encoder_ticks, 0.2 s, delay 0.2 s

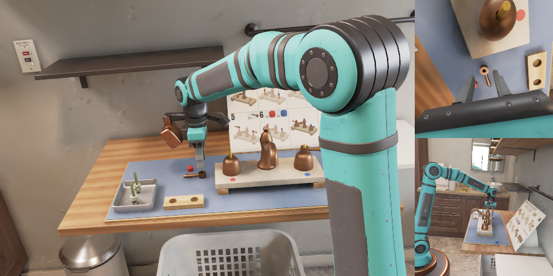R joints -21 7 106 0 67 -57, 658 227 830, 0 -1 -100, -98 20 0, 40. Camera -289 292 1364, 90 -8 -44, -14 -99 -9
1809,2122,3254,2043,2816,1395,40

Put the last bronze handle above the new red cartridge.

1810,2127,3263,2047,2801,1356,40
